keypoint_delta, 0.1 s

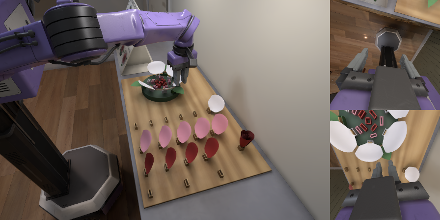R 54 429 589, -2 100 4, 89 0 45, 21. L -359 299 749, 0 100 0, 30 0 -95, 94. Base. Camera 557, -1 71 71, 100 1 0

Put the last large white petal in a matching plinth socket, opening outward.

R520504486500500516509500485 L500500500
